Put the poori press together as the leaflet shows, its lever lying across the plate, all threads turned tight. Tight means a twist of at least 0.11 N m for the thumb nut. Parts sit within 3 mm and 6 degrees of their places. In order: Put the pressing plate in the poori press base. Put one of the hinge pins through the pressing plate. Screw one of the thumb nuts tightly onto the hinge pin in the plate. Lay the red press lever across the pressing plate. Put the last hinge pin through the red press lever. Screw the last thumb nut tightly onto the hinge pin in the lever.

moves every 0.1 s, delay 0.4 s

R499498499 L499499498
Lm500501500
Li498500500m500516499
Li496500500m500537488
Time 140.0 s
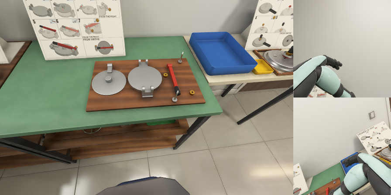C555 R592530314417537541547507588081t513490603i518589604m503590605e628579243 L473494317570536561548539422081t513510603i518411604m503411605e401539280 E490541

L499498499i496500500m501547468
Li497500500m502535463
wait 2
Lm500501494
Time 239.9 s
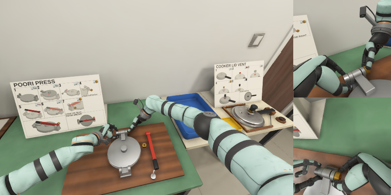C539 R480640353439538430489583554010t513523604i514555604m506536558e553580315 L464640349555579526519518404012t514478604i513445604m506463558e397597259 E487533

R503497496530500505500 L499499503470500494500
R502497496535500507500i500499501 L498498504465500494500e513459536
R502496496535500508500i500499500 L497497505464500494500i500500499e523479529
R500497494533499508500e525516488 L500498503466501493500e532493526
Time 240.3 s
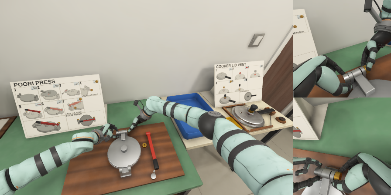C539 R480640354439545435487576564010t513523604i514555604m506536558e558580315 L464640349557581517520507402012t514478604i513444605m506463558e397593262 E487533

R498497493531499508500t499500500i499498500m500500504e521543474 L501498502468501493500t499500500i500501500m499500504
R500497495528500507500t500504500 L501498502471500494500t499496500i500504500
R502498498520501505500t500509498i500492498m500500501 L501499500480500496500t499491498i501509498m500500501
R500500499500501500500t501513496i502487496m500500497 L501498498501500501500t501487497i502513496m500500497
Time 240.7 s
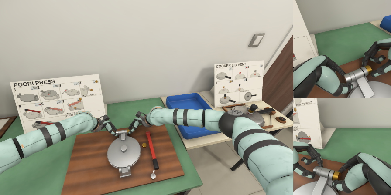C539 R480640353434565463482533592011t513522604i514555605m506536558e574577314 L463640350565573477519456412012t514479604i513446605m506463558e401578276 E487533

R499501501482501496500m500500497 L500497496519500505500m500500497
R499500502473501494500t501511497i502487496m500500497 L499497495528500506500t501487497m500500497
R500500504469501493500m500500497e477464524 L499497494531500506500m500500497
R501500505467501492500e473487512 L500497494533500506500
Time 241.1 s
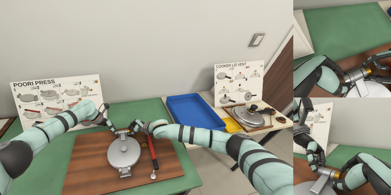C539 R480640352428568484479500598007t513526604i513555605m506536561e581594303 L463640350569556454514428432010t513477604i513447605m505463561e417578284 E487533

R501500503465500492500t501513496m500500497 L503499493535501506500m500500497e478521473
R500500502465499493500t500508498i501494498m500500499 L504499493535501506500t500493498i501507498m500500499e488545464
R499500501469499494500t500502500i500499500m500500501 L502499494531500505500t500499500i500502500m500500501e498552462
R500499499482499496500t501500500i500501500 L500499497519499503500t500502500i500501500
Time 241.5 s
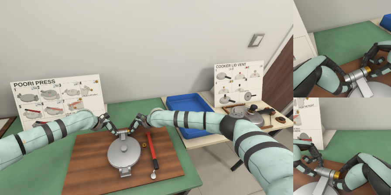C539 R480640353434562458483542589007t513525604i513552605m506536557e575579314 L463640350563576483519464409009t514477604i513448605m505463557e403576278 E487533

R501498497503500500500t501499500i500502500 L501500499498499499500t499503500i500500499
R502497497521500504500t501499500i500502500 L501501501480500495500i500500499
R503497497532500506500i500501500 L500500504469500494500t500502500
R502497496536500507500 L498499505464499494500t500501500e517467534
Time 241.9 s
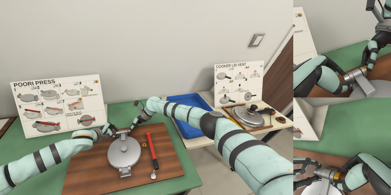C539 R480640354439541433488579560009t512524605i513553605m506536556e559580315 L464639349556581520519511402010t515476604i513446605m505463556e396591264 E487533

R501497494534500507500t500500499 L497497504464499494500i500499500m500500501e526487526
R499497493532499508500e524525483 L499498502466501493500t500499500e534496524
R499497494530499508500t500505500i500497501m499500506e521549470 L500498502469501493500t499500500i500502501m500500506
R501498496528501507500t500504500i500501500 L502499502473500494500
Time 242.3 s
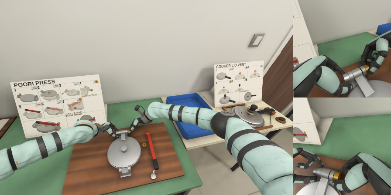C539 R480640354436559450484554583012t513522605i513556605m506536556e568579315 L463640350561579495520478404013t514479604i513445605m505463556e397582271 E487533

R501498498515501503500i500501500 L502498500i500504500
R500500501494501499500i500495499 L501497497507500502500t500495499i500503499m500500501
R499500502478501496500t500506498i501489497m500500499 L499497496522500505500t500490498i501507497m500500498
R499500503471501493500t501511497i502485496m500500497 L498497494529500506500t500488498i501509497m500500497
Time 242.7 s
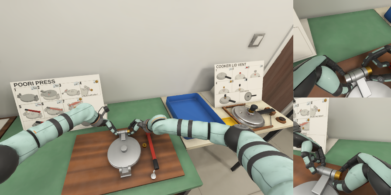C539 R480640352430568480479508598009t513524604i513556606m505536559e580587308 L463640350568560459515433427013t514480604i513445605m505464560e411578281 E487533

R501500504469501492500t501512496i502486496e476469521 L499497494532500506500t500488497i501511496
R501499504466500492500m500500497e471493510 L500498494535500507500t500487497i502512496m500500497
R501500503463499492500t500512496i501490497 L502498493537500507500t499489497i502511497m500500498e480531469
R500500502466499493500t500505499i500496499m500500499 L502499493534501505500t500495499i501505499m500500499e491550462
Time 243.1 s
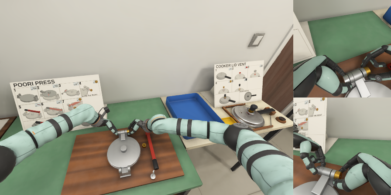C539 R480640352430567475480516597008t513525604i513555605m505536562e578587309 L463640350567565464516440422010t513478604i513447605m505464562e409578281 E487533

R500499501472499495500t500500501i500501500m500500501 L501499495529500504500t500501500i499500500m500500502e501549464
R501498499489500498500t500499500m500500502 L500499497511499501500t500502500i500500499m500500502
R501497497511500502500t501499500i501502500 L500499500490499497500t499502500i500499499
R502497497526500504500i500501500 L501500502475500495500
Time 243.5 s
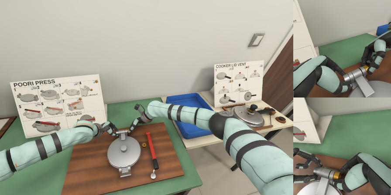C539 R480640353437550440486569571007t513524604i513552605m505536558e566579315 L464639349558581507519495402009t515476604i513447605m506463558e396583270 E487533

R503497496534500506500t501499500i500501500 L499500504466500494500e511457537
R502497495536500507500 L497498505464499494500i500501500e521474531
R500497493534499508500e526509490 L499497504465500493500i500499500e530490526
R499497493532498508500t499501500i499499500m500500502e523537477 L500499502467501493500t499500500i500499501m500500502
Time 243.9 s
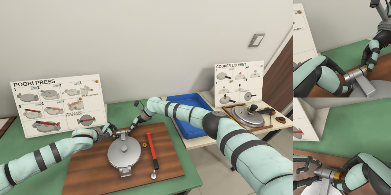C539 R480640354438548438487571569011t513523605i514555605m505536560e561580315 L464640349558581511520499402012t515478604i513445605m506463560e396590264 E487533

R500498495529500507500t499504499e518551469 L501499501470501494500i500502501
R501498497524501506500t500509498i501493498m500500501 L501498501476500495500
R501499499507501502500t501513496i502488496m500500497 L501498499495500499500t499499500i500501500
R500500501486501498500t501512497i502487496 L501497497515500504500t500493499i501504499
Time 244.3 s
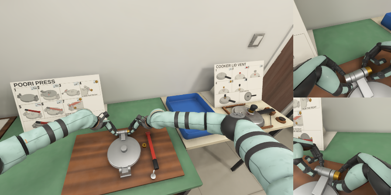C539 R480640353433567468480525595012t514522605i513556605m505536560e576579313 L463640350566569471517448417013t514479604i513445604m506463560e404579277 E487533

R499500502474501494500 L498497495526499506500t500489498i501509497m500500498
R500500504469501492500m500500497e477457528 L498497494531500506500t501485496i502513496m500500497
R501500505466501492500e472480515 L499497494534500507500
R501500504463500492500m500500497e466498508 L501499493536500507500m500500497e476517473
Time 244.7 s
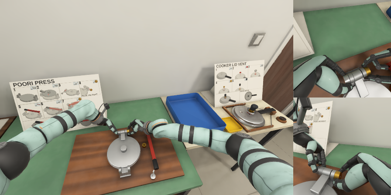C539 R480639352429568482479505598007t514526604i513555605m505536560e580593303 L463640350568559457515432428012t513479604i513446605m506463562e415578284 E487533

R500500502464499493500t500508498i501493498m500500499 L503499493536501506500t499491498i501508498m500500499e486543464
R500500501468499494500t500502500i500499500m500500501 L502499494532501505500t499499500i500502499m500500501e496552462
R500499500479500496500t501500500i500501500 L501499496522500503500t500502500i500500499e502537472
R500498498500500499500t501499500i500502500 L501500499501499499500t500502500i500500499
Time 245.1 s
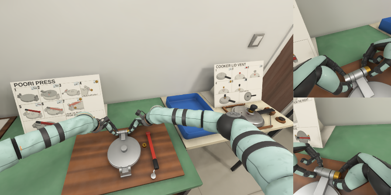C539 R480640353434561456483545588007t514525604i514553605m505536557e573579314 L463640350562577486520468407009t515476604i514448605m506463559e400577276 E487533

R502497497520500503500 L501500501481499496500t500502500i500499500
R503497497531500506500i500501500 L499500503469500494500
R502497496536500507500 L498499505465499493500e515466534
R501497495535500507500i500499500 L498498505465499494500t499500500e525485527
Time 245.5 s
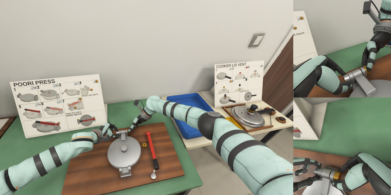C539 R480640353439541433488580559010t513523605i514554605m505536557e558580315 L464640349556581520519512402011t515477604i513445605m506463559e397594261 E487533

R499497493533499508500i500499500e524522484 L499498503466501493500i500499500e534494525
R499497493531499507500t498501500i499497501m500500505e520547471 L500498502469501493500t498499500i500504500m500500503
R500498496528500507500t499503499i500499500e514551466 L501499501472500494500t499496499i500503499m500500502
R501498498516501504500t499508498i500493498m500500503 L501499499484500497500t500491498i501507498m499500500
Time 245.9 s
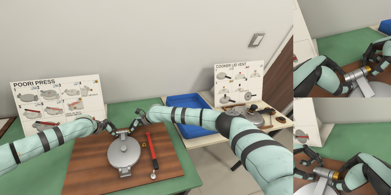C539 R480640353435563458483543589011t514522605i514556605m505536557e571578315 L463640350563576485520466408013t515479604i513445605m506463560e399580273 E487533

R501499500495501500500t501513496i502489496m500500498 L501497498505500502500t500486497i501510497m500500497
R499501501479501496500t501513496i502488496 L499497497521500505500t501487497i501511497
R499501503471501493500i502488496m500500497 L499497495530500506500m500500497
R501500505467501492500m500500497e475468522 L499497494533500507500t501487497i502511497m500500497
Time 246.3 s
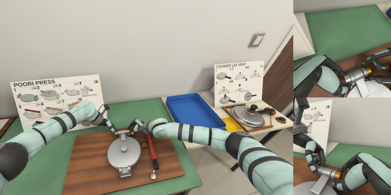C539 R480640352429568485479500598009t513524604i513556606m505536561e581592305 L463640350570556455514428432011t513478604i513446605m506463562e415578283 E487533

R501500505465500492500e470492510 L500498494535500507500i502511496
R501500503463499492500t500512497i500491497m500500498 L503499493537501506500t500489497i502510497m500500498e480533467
R500500502465499493500t500506499i500496499m501500500 L503498494534501505500t499495499i500505499m499500500e491551461
R500500501471500494500t500501500i500501500m500500501 L501499495529500504500t500501500i500501500m500500501e501549463
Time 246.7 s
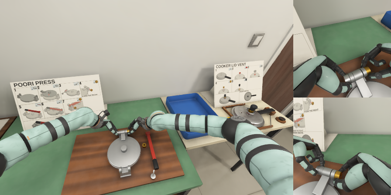C539 R480640353433565464482533593007t514526604i514554605m505536558e577582312 L463640350564573476518456412009t514477604i513447605m505463558e405578279 E487533

R501499499482500496500t501499500 L501499496520499503500t500502500i500500499e505533475
Ri501501500 Lt500503500i500499500e504515489
R501499498498500500500m500500501 L501499499
hold
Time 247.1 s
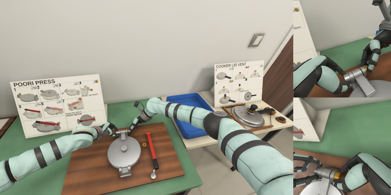C539 R480640353438547437487573567008t513524604i513553605m506536556e562580315 L464639349557581512519501402009t514475604i513446605m505463556e396589266 E487533

Lt499500500
Lt500499500
R501498498508500501500t500501499i499500500 L500498500493500498500
R501497498519500503500 L501498501482501496500
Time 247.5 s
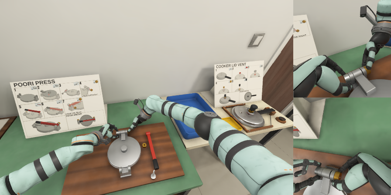C539 R480640353439537430489583554010t514523604i514555605m505536558e554580315 L464640349555580526519518404013t514479604i513444605m505463557e397597259 E487533

R502497497529500505500 L500499503471501495500i500500499m500500501
R503497496535500507500 L498499505464499494500e511457538
R503496496537500508500t500502500 L497498505463499494500t500501500e522476531
R501496494535500508500e527514488 L499498503464501493500
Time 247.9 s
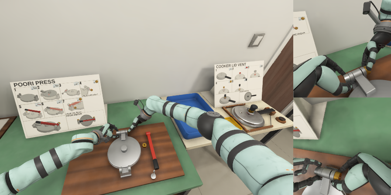C539 R480640353439543434488578561010t514523604i514555605m506536558e557580315 L464640349557580519520510402012t514478604i513444606m505463557e397595261 E487533

R498497492532499508500t498499501i499499501m500500504e523542474 L500498503466501493500t499499500i500501501m500500504
R499498495529500507500t499501500i500498500e516552467 L501499502470501494500t499499500i500502501
R501499498522501505500t500506499i501492498m500501501e508540472 L501499500479501496500i500503500
R501499499503501501500t501512497i502487496m500500497 L501497498499500500500t500496499i500501499
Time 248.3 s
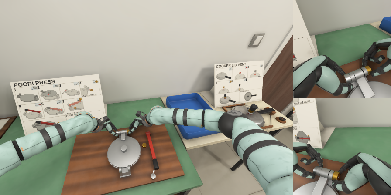C539 R481640353434565462482535592010t514523604i514555605m506536558e573577314 L463640350564574479519458411013t514479605i513444605m506463558e400580275 E487533

R500500501483501497500m500500497 L500497496517500504500t500491498i500506498m500500499
R499501502472501494500t500511497i501487496m500500497 L498497495528500506500t500487497i501510497m500500497
R500500504468501492500m500500497e477462526 L498497495532500507500t501487497i502512497
R501500505466501492500e472485514 L499498494534500507500t500486497m500500497
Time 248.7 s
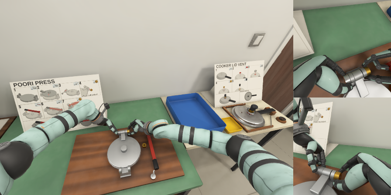C539 R480639352429568485480500598009t513524604i513555605m506536561e581594303 L463640350569555454513428432012t513479605i513446605m506463562e417578284 E487533

R501501503463500492500i502489497m500500497 L502499493537501506500t499487496m500500497e477524470
R500501502464499493500t500507498i501494498m500500499 L503499493536501505500t498493498i500506498m500500499e488547462
R500501501470499494500t501502500i499500500m500500501 L502499495531500505500t499500500i500501499m500500501e499551462
R500499499483499497500t501501500i499502500 L501499497518499503500t499503500i500501499e503530478
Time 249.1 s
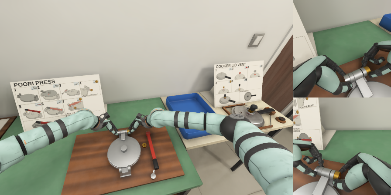C539 R480640353434562459483542589007t513525604i513553605m506536557e576580313 L463640350562576483519464409009t515476604i513447605m506463559e403578278 E487533

R501497498505500501500t501500499i499503500 L500499500496499499500t499503500i500500499
R502497497523500504500i500501500 L501500502478500495500m500500501
R503497496533500506500 L499500503467499494500t500501500e508458536
R502497496537500507500t500501500 L498499504463499494500e519472532
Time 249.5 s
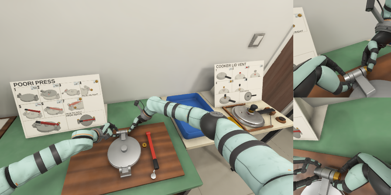C539 R481640354439541433488579560010t512523605i513554605m506536556e559580315 L464639349556581520519511402010t515476604i513445605m506463558e397592263 E487533

R501496495535500508500 L499498504464500493500t500499500e529487528
R499497492533499508500t499499501i500501501m500500505e523528481 L499498503467501493500t498500500i500498501m500500503
R499498493530499507500i500497500m499500506e519549470 L500499502470501494500t498500500i500502501
R500498497527501506500t499501500i500499500 L501499501473500495500
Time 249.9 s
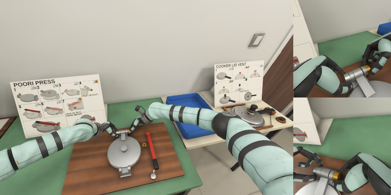C539 R481640353436559451484552584012t513522604i513556605m506536556e569579315 L463640350561579492520475405012t515479604i513445604m506463559e397583271 E487533

R501499499510501503500t500506499i501494499m500501501 L501498499490500498500i500502500
R500499500489501499500t501511497i502490497m500500498 L501497497511500503500t500494499i500504499
R498500501476501495500t501513497i502487496m500500497 L499497495524500505500t500489498i501509497m500500498
R499500503470501493500t501511497 L499497494530500506500t501485497i502512496m500500497
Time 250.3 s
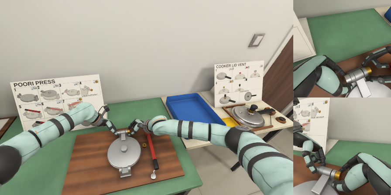C539 R480640352430569481479505598013t513521605i512557606m505536561e580588307 L463640350569559458514432428013t513480604i513445605m506463562e412579282 E487533

R501499505468501492500t501511497i501487496m500500497e475474519 L499497494533500506500
R501499505465500492500e469497508 L501498494536500506500i502512496m500500497
R500500503462499492500t502510497i501493498 L503499493538501506500t499491497i502509497m500500498e484538465
R500499501466499494500t501504499i500498500m500500501 L503499494534501506500t498497499i500503499m500500501e496551460
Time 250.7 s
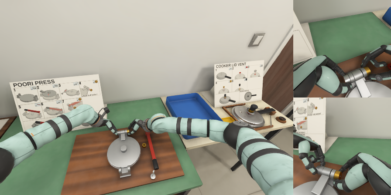C539 R480640352431566469481524595007t512526604i513554605m505536560e578585309 L463640350566569469517447417010t514477604i513447605m506463561e408579280 E487533

R500499500475500496500t501500500i500502500 L501499496525499504500t499502500i500501500e503543468
R500498498496500499500t502499500i500502500 L501499498505499500500t499503501i500499500e502509494
R501498496516499502500i500501500m500500501 L501501501485500497500t499503500i500499500
R503497497530500505500t501500500i500501500 L500501503471500495500
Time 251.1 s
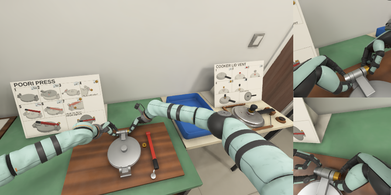C539 R480640354438548439487571569008t510524604i513552604m505536557e565579315 L464639350558581510519498402008t516475604i513446605m506463558e396586268 E487533

R503496497537500507500 L498500504463499493500t499500500
R502496495537500507500i500499500 L498497504463499493500t500499500
R499497492533499508500i500499500e525520486 L499497504466500494500t500499500i500499500m500500501
R498498492530498508500t500501500i499499501m500500503e522548472 L500498503468501494500t499500500i500504500m499500503
